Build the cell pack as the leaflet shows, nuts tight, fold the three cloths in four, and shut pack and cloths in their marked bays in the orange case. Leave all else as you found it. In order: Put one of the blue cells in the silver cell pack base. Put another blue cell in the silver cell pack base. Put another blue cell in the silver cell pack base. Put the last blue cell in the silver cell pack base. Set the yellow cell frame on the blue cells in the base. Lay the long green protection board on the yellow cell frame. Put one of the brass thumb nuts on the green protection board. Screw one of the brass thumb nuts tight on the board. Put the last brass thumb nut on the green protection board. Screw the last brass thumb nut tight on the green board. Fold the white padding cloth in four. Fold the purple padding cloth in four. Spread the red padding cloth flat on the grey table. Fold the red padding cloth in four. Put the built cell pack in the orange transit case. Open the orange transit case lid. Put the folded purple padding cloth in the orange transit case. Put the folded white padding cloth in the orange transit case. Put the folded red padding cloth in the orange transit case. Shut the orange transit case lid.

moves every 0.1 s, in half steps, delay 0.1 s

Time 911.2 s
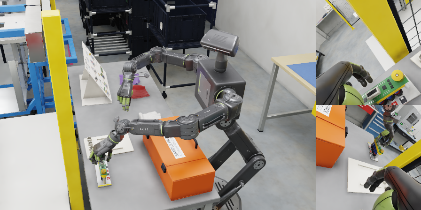C534 R464783663498600491480491402044t514517624i524576626m506577625r490540566l478539559e505745756 L441792562500600500597500525042t515480624i524423625m506423625r490460565l479461559e539732551

L502508501500498500500i500499500
L502508501i500501499
L502508501
L502510501
L502510501
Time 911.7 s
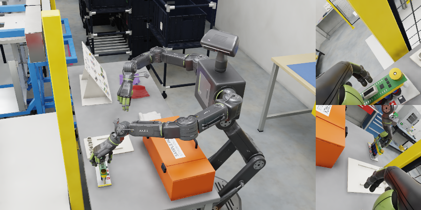C534 R464783663498600491480491402044t514517624i524576626m506577625r490540566l478539559e505745756 L441795562500600500597500525047t515484624i524422625m506422626r490460566l479461560e539733551

L504508501
L502506499
L502504499
hold
hold
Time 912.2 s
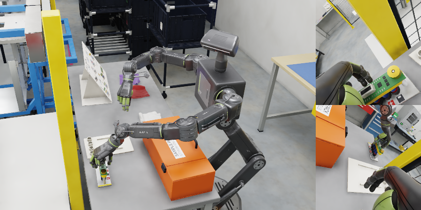C534 R464783663498600491480491402044t514517624i524576626m506577625r490540566l478539559e505745756 L441798562500600500597500525047t515485624i524422625m506422626r490460566l479461560e539735551

hold
Lt500495500i500504500m500506499
hold
Li500504501m500505500
Lt500496500i500504500m500504500
Li500505500m500504500
Lt500497500i500506500m500502500
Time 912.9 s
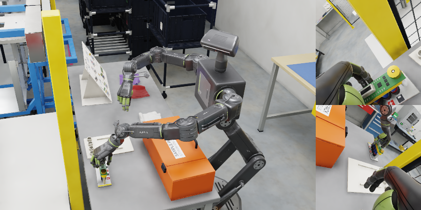C534 R464783663498600491480491402044t514517624i524576626m506577625r490540566l478539559e505745756 L441798562500600500597500525037t515480624i524427626m506428625r490460566l479461560e539735551

Lt500497500i499500500m500499500
Lt500496500i500499500m500499500
hold
Lt500496500
Lt500497500
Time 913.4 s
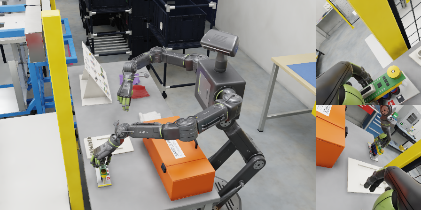C534 R464783663498600491480491402044t514517624i524576626m506577625r490540566l478539559e505745756 L441798562500600500597500525031t515474624i524428626m506428625r490460566l479461560e539735551

Lt499497500
Lt500496499i499504499m500503499
Lt501486496i499509498m500508498r500500497l500500498
Lt502476492i498514497m500513496l501500497
Lt503474490i499515496m499513495r500500497
Lt503474490m499513495r500500497l501499497
Lr500500497
Lr500500497l500500498
